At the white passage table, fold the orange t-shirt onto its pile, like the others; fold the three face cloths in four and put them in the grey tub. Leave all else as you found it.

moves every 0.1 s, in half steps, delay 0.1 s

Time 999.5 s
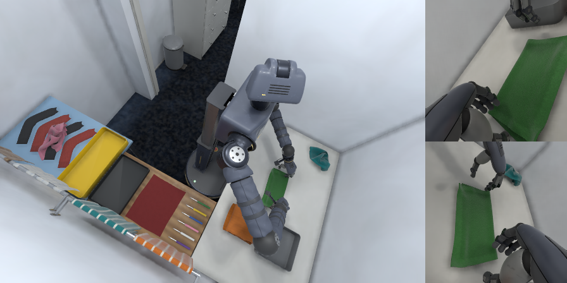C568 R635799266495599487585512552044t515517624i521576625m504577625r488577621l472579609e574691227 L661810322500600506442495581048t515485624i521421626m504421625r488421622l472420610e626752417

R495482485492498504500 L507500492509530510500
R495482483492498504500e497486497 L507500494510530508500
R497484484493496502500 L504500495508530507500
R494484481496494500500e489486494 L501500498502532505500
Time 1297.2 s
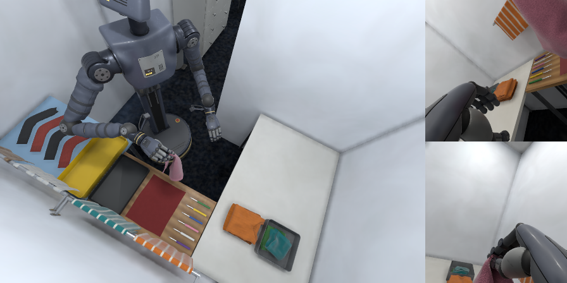C568 R482716316579557475539423449000t512542624i522549625m502552627r488547622l473549609e357729347 L534770367524587457485547587046t515484624i521422625m504423625r487422621l472420609e502754485

B500500569
B500500563
B500500555
B500500545
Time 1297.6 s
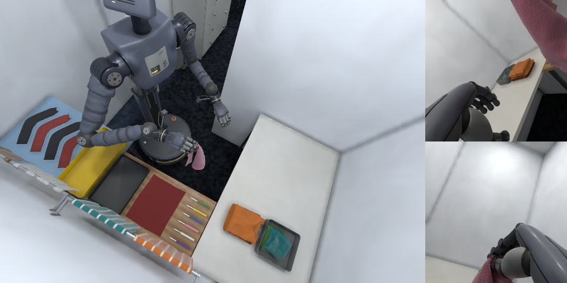C568 R508715330582557493549423458000t512542624i522549625m502552627r488547622l473549609e379729333 L548770391533587463467547582046t515484624i521422625m504423625r487422621l472420609e491754499

L498500499 B500500534
R496500499 B500500521
L499500497 B500500509
R497500497 B503500501
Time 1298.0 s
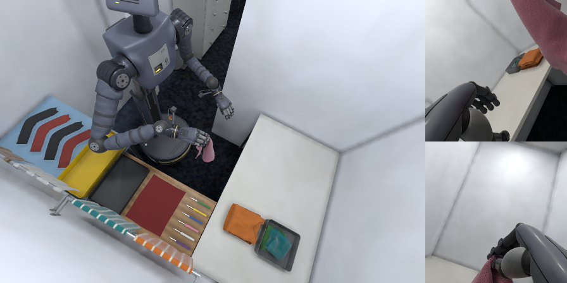C568 R520715339582557502553423464000t512542624i522549625m502552627r488547622l473549609e391729328 L553770404536587467458547578046t515484624i521422625m504423625r487422621l472420609e485754505

B510500499
L501500498 B518500499
B525500500
B532500500
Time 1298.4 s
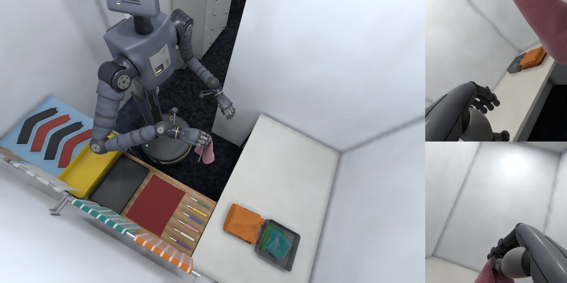C568 R522715337583556502553423464000t512542624i522549625m502552627r488547622l473549609e395729326 L555770402537587467458547578046t515484624i521422625m504423625r487422621l472420609e488754503

B539500500
B545500500
B550500500
B555500501
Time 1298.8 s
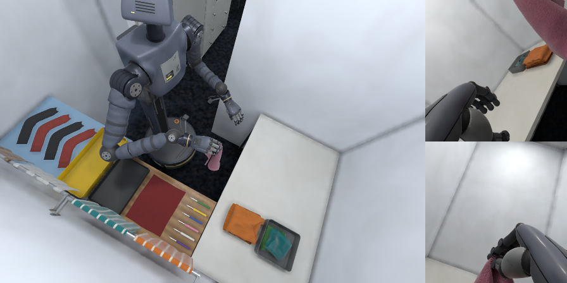C568 R536715327583556502553423464000t512542624i522549625m502552627r488547622l473549609e409729316 L570770392537587467458547578046t515484624i521422625m504423625r487422621l472420609e502754494

B560500501
B564500501
B566500500
B568500500
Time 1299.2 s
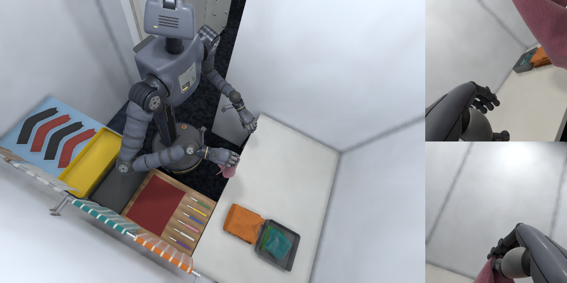C568 R559715313582557502553423464000t512542624i522549625m502552627r488547622l473549609e431729301 L592770378537587467458547578046t515484624i521422625m504423625r487422621l472420609e523754479

B570500500
B570500501
B570500501
B569500500
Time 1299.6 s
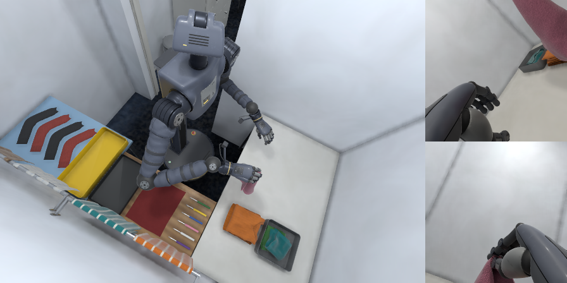C568 R584715295582557502553423464000t512542624i522549625m502552627r488547622l473549609e456729284 L617770361537587467458547578046t515484624i521422625m504423625r487422621l472420609e549754462

B567500500
B563500500
B560500501
B556500501
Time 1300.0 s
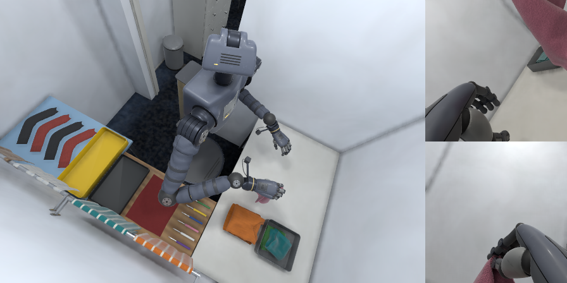C568 R610716279582557502554424464000t512542624i522549625m502552627r488547622l473549609e481729268 L642771344537587468458547578046t515484624i521422625m504423625r487422621l472420609e573754445

B551500500
B545500500
B540500500
B533500500
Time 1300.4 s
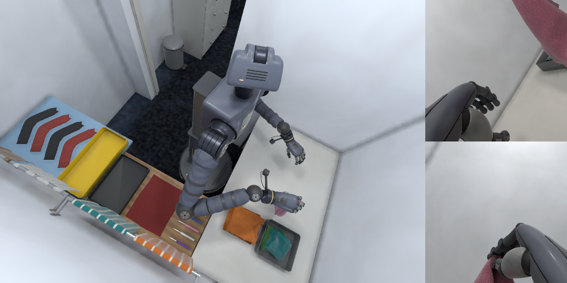C568 R629716266582557502554424464000t512542624i522549625m502552627r488547622l473549609e500729255 L662771331537587468458547578046t515484624i521422625m504423625r487422621l472420609e593754432

B526500500
B518500500
B511500500
hold
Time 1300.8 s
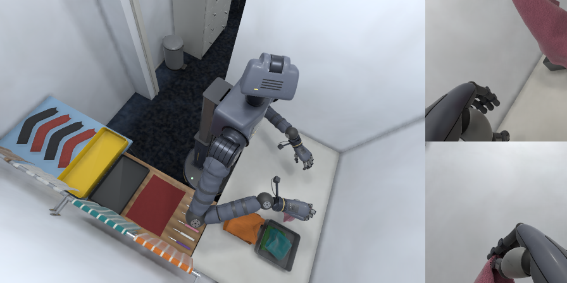C568 R639716259582557502554424464000t512542624i522549625m502552627r488547622l473549609e510729248 L672771324537587468458547578046t515484624i521422625m504423625r487422621l472420609e603754426

hold
hold
hold
hold
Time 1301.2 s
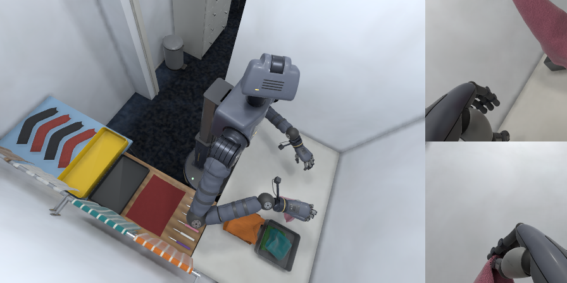C568 R639715259582557502554423465000t512542624i522549625m502552627r488547622l473549609e511729247 L672770324537587468458547578046t515484624i521422625m504423625r487422621l472420609e603754425

hold
hold
hold
hold
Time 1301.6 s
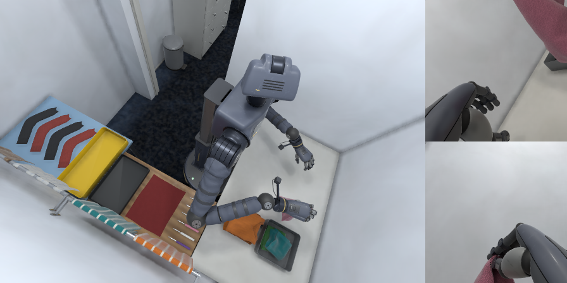C568 R639716259582557502554423464000t512542624i522549625m502552627r488547622l473549609e511729247 L672770324537587468458547578046t515484624i521422625m504423625r487422621l472420609e603754425

hold
hold
hold
hold
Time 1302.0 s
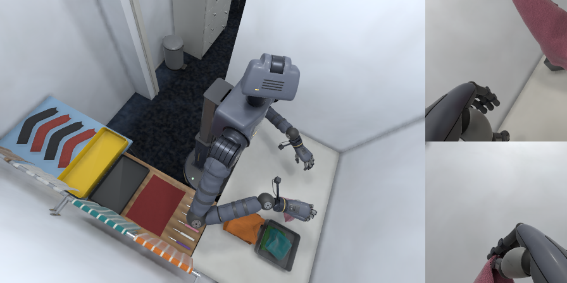C568 R639715259582557502554423465000t512542624i522549625m502552627r488547622l473549609e511729247 L672770324537587468458547578046t515484624i521422625m504423625r487422621l472420609e603754425

hold
hold
hold
hold
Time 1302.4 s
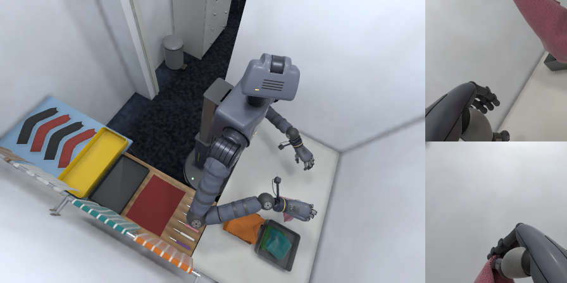C568 R639715259582557502554423465000t512542624i522549625m502552627r488547622l473549609e511729247 L672770324537587468458547578046t515484624i521422625m504423625r487422621l472420609e603754425

hold
hold
hold
hold
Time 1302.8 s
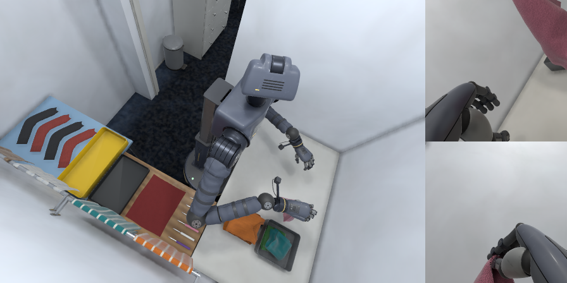C568 R639715259582557502554423465000t512542624i522549625m502552627r488547622l473549609e511729247 L672770324537587468458547578046t515484624i521422625m504423625r487422621l472420609e603754425

hold
hold
hold
hold
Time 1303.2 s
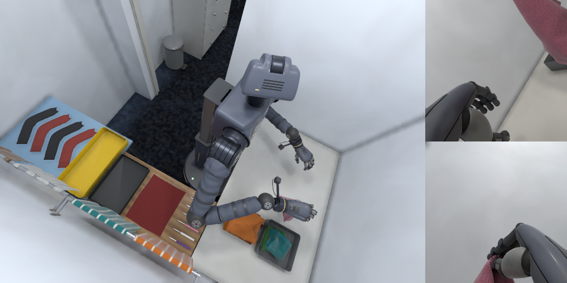C568 R639715259582557502554423465000t512542624i522549625m502552627r488547622l473549609e511729247 L672770324537587468458547578046t515484624i521422625m504423625r487422621l472420609e603754425

hold
hold
hold
hold
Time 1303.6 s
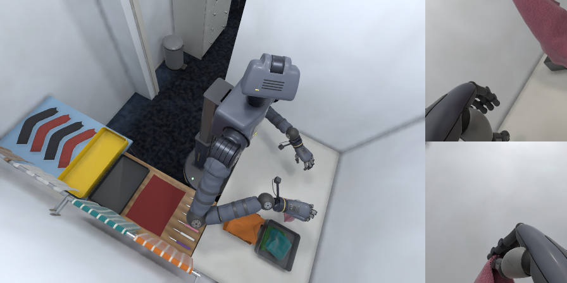C568 R639715259582557502554423465000t512542624i522549625m502552627r488547622l473549609e511729247 L672770324537587468458547578046t515484624i521422625m504423625r487422621l472420609e603754425

hold
hold
hold
hold
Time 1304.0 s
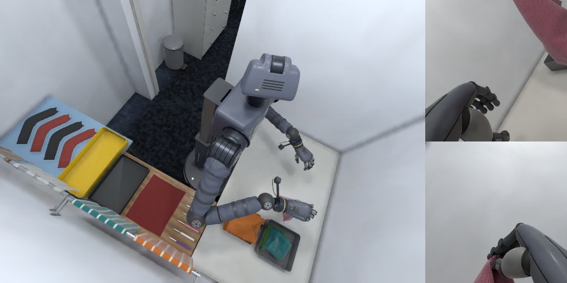C568 R639715259582557502554423465000t512542624i522549625m502552627r488547622l473549609e511729247 L672770324537587468458547578046t515484624i521422625m504423625r487422621l472420609e603754425

hold
hold
hold
hold
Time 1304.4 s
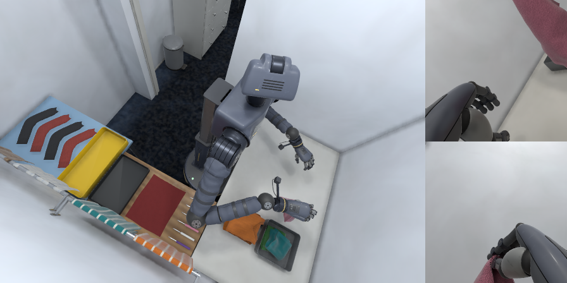C568 R639715259582557502554423465000t512542624i522549625m502552627r488547622l473549609e511729247 L672770324537587468458547578046t515484624i521422625m504423625r487422621l472420609e603754425

hold
hold
hold
hold
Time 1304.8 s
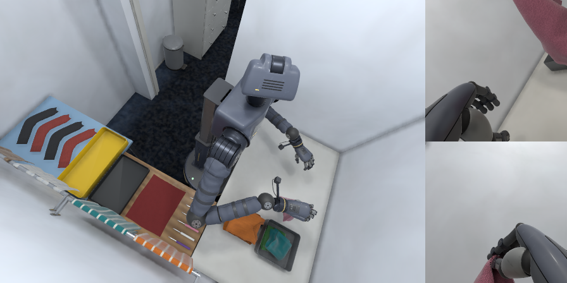C568 R639715259582557502554423465000t512542624i522549625m502552627r488547622l473549609e511729247 L672770324537587468458547578046t515484624i521422625m504423625r487422621l472420609e603754425

hold
hold
hold
hold
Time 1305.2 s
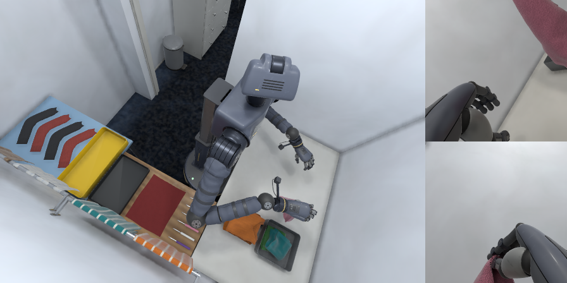C568 R639715259582557502554423465000t512542624i522549625m502552627r488547622l473549609e511729247 L672770324537587468458547578046t515484624i521422625m504423625r487422621l472420609e603754425

hold
hold
hold
hold
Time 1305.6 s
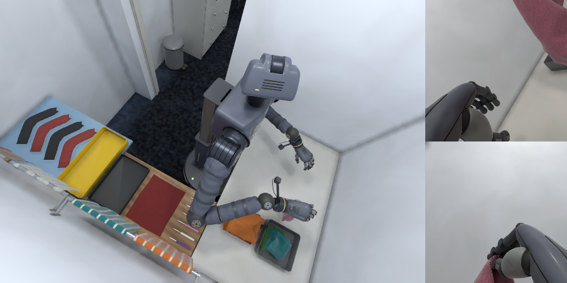C568 R639715259582557502554423465000t512542624i522549625m502552627r488547622l473549609e511729247 L672770324537587468458547578046t515484624i521422625m504423625r487422621l472420609e603754425

hold
hold
hold
hold
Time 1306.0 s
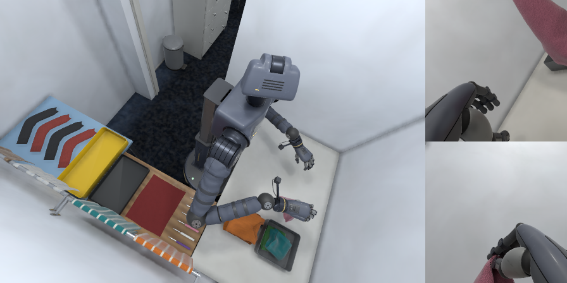C568 R639715259582557502554423465000t512542624i522549625m502552627r488547622l473549609e511729247 L672770324537587468458547578046t515484624i521422625m504423625r487422621l472420609e603754425

hold
hold
hold
hold
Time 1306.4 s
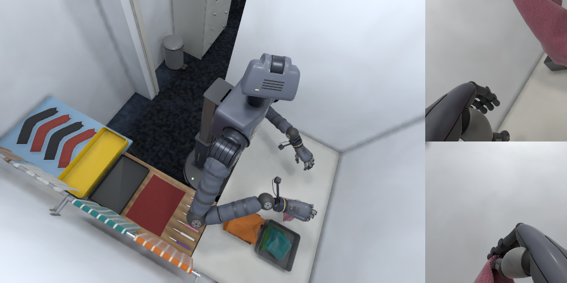C568 R639715259582557502554423465000t512542624i522549625m502552627r488547622l473549609e511729247 L672770324537587468458547578046t515484624i521422625m504423625r487422621l472420609e603754425

hold
hold
hold
hold
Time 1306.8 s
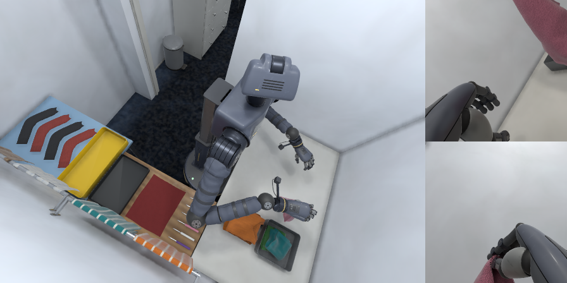C568 R639715259582557502554423465000t512542624i522549625m502552627r488547622l473549609e511729247 L672770324537587468458547578046t515484624i521422625m504423625r487422621l472420609e603754425

hold
hold
hold
hold
hold
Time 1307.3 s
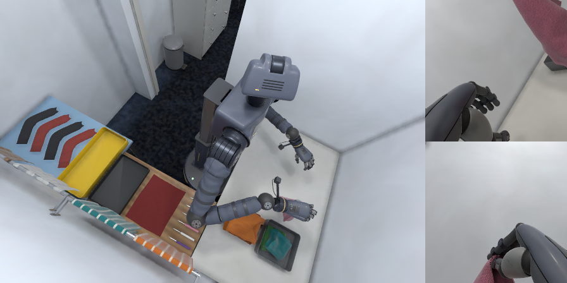C568 R639715259582557502554423465000t512542624i522549625m502552627r488547622l473549609e511729247 L672770324537587468458547578046t515484624i521422625m504423625r487422621l472420609e603754425

R502500501497502501500 L501500503499498504500t500499500r500503500l500503500
R504500501494504504500 L502500507495496507500t501490499i500505500m500502500
R508500501493508508500 L504500512491494512500t500497500i500503500m500503500
R510500502490510509500 L505500515489490517500t500490499i500505500
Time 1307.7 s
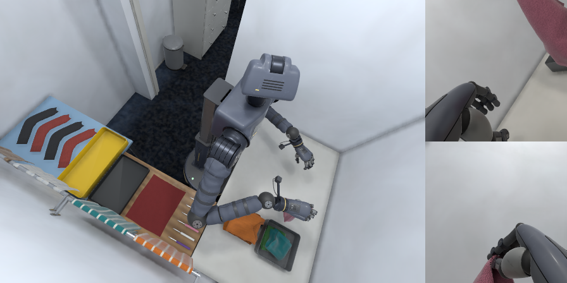C568 R640716259581558499554424465000t512542624i522549625m502552627r488547622l473549609e512729247 L672770325534588466454547576039t516479624i521425625m504424625r487425622l472423609e603754425

R512502502487512512500 L509502516488488521500t499503500i500500501
R512502502486516514500 L508502518485488522500i500499500
R514502503484516513500 L508502518485486522500i500499500
R514502503484516513500 L508502518487486523500
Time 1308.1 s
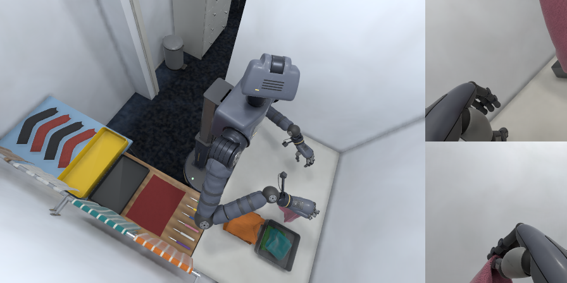C568 R642716259574565484558426466000t512543624i522549625m502552627r488547622l473549609e520731246 L674771329523588460441546566039t515479624i521426626m504425625r487425622l472423609e601754427

R515502501486516514500 L506504517487488523500
R515504501486516514500 L506504517485486522500
R515504501484516515500 L507504515485486524500
R514502503484514515500 L508504514485486524500
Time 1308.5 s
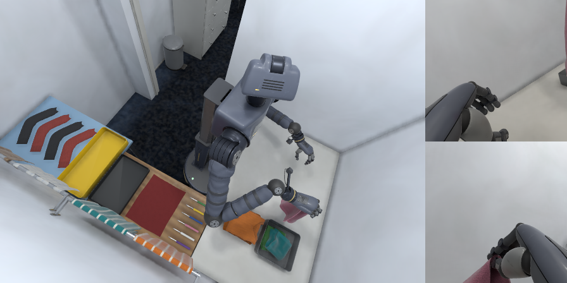C568 R645718258564570468562428468000t512543624i522549625m502552627r488547622l473549609e531734248 L675772332512587452426541554040t515481624i521426626m504425625r487425622l472423609e599754427

R514504503484514513500 L506504513485486522500
R514506503484516513500 L504506512487488523500
R514504503484516513500e553504511 L505506510487488523500
R514502503484516513500 L505506508485486522500
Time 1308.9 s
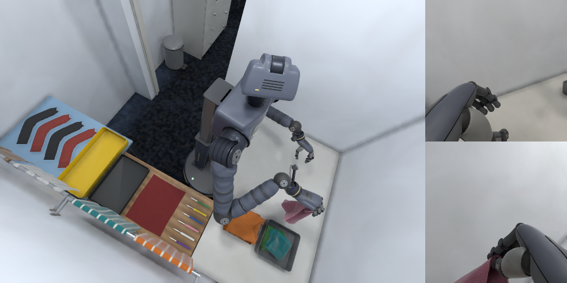C568 R648719258552571453565431469000t512543624i522549625m502552627r488547622l473549609e542737251 L676772334502582443415531542040t515481624i521426626m504425625r487425622l472423609e596754426

R514504503484514513500 L504506508480486518500
R513504505484514513500 L502506507478486513500
R511504504484514513500 L501506509477484511500e478494509
R511504504483512511500 L501508509475484510500e485492518
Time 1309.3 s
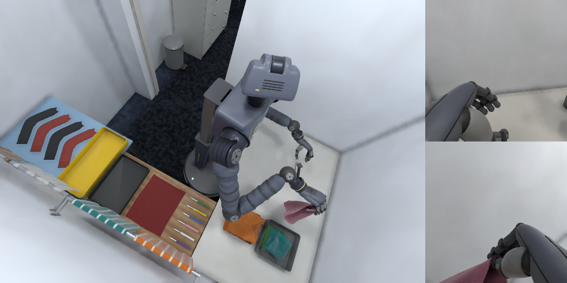C568 R650719258539569439569434469000t512544624i522549625m502552627r488547622l473549609e553737254 L676773335499573431407525528040t515481624i521426626m504425625r487425622l472423609e593755425

R514506503483512511500 L500508506476486508500e484494513
R514506503484512513500 L500510504475486510500e482498504
R514504503484512513500t510543472 L501508503475484510500e481498499
R511506504483512513500 L500510504475484510500e482498502
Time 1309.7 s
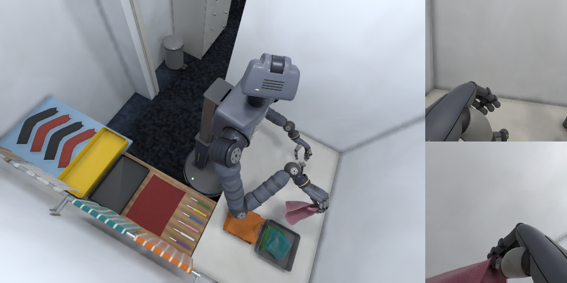C568 R653720259527564428572437471000t512544624i522550625m502552627r488547622l473549609e561737257 L677775337503558419403522513040t515481624i521426626m504425625r487425622l472423609e589753427

R511506504483512511500 L499510504475486510500e488496504
R513506505483512511500 L499512504477486511500e492496505
R513506505483512513500 L500512504477484511500
R513506505484512513500 L500512504475484510500
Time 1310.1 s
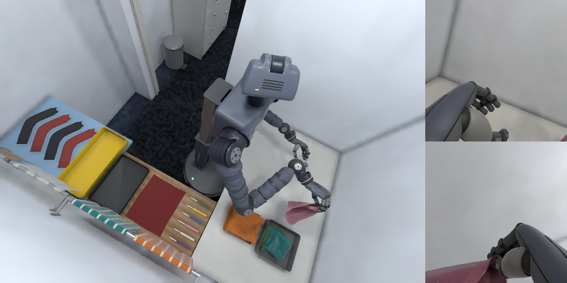C568 R655721259514555418575440472000t512544624i522550625m502553627r488547622l473549609e568736260 L677777337509542410401515498040t515481624i521426626m504425625r487425622l472423609e586753428

R514506503485512512500 L499512504475484510500
R512506502483512511500 L499510502477486511500
R511506504485510512500 L497510501479488509500
R509506503488508510500 L497510501480488508500
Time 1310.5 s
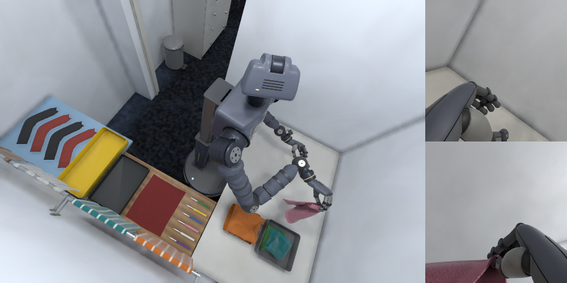C568 R657723260502545411578443473000t512544624i522550626m502553627r488547622l473549609e574735264 L677778337517526405401506484040t515481624i521426626m504425625r487425622l472423609e587752431

R508504503491506507500 L499506502485490505500
R504502501494506504500 L500504500490494503500
hold
hold
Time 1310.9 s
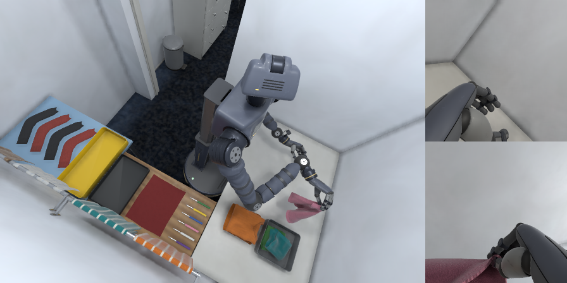C568 R659723260495540408579445472000t512544624i522550626m502553627r488547622l473549609e577734266 L677779338522517404403501478040t515481624i521426626m504425625r487425622l472423609e590751433

R500500500498500499500
hold
hold
hold
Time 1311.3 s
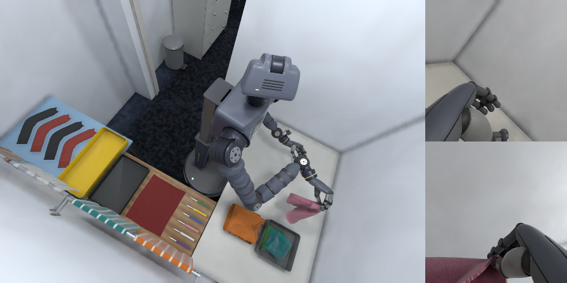C568 R659723260495539408579445473000t512544624i522550626m502553627r488547622l473549609e577734266 L677779338522517404403501478040t515481624i521426626m504425625r487425622l472423609e591751433

hold
hold
R499498497
hold
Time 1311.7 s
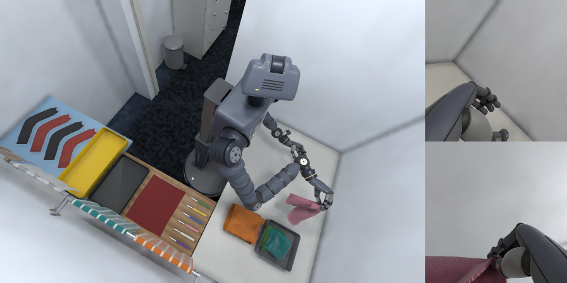C568 R659723260495539408579445473000t512544624i522550626m502553627r488547622l473549609e577734266 L677779338522517404402501478040t515481624i521426626m504425625r487425622l472423609e591751433

hold
hold
hold
hold
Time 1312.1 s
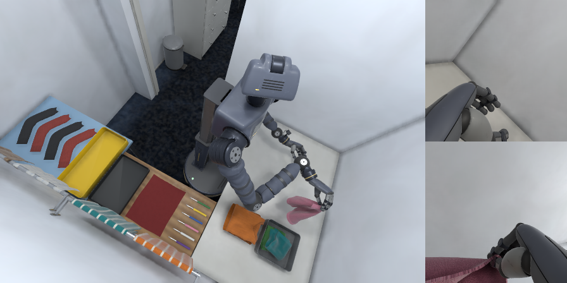C568 R659723260495539408579445473000t512544624i522550626m502553627r488547622l473549609e577734266 L677779338522517404402501478040t515481624i521426626m504425625r487425622l472423609e591751433

hold
hold
hold
hold
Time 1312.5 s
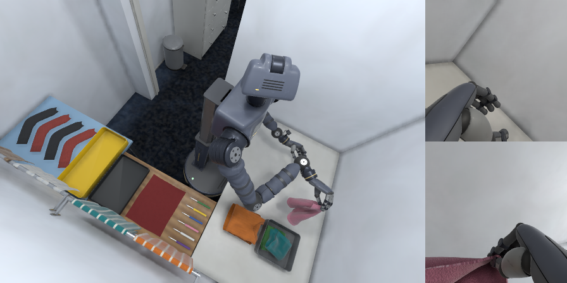C568 R659723260495539408579445473000t512544624i522550626m502553627r488547622l473549609e577734266 L677779338522517404402501478040t515481624i521426626m504425625r487425622l472423609e591751433

hold
hold
hold
hold
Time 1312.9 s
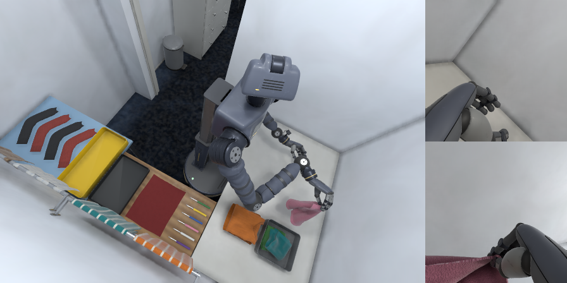C568 R659723260495539408579445473000t512544624i522550626m502553627r488547622l473549609e577734266 L677779338522517404402501478040t515481624i521426626m504425625r487425622l472423609e591751433

hold
hold
hold
hold
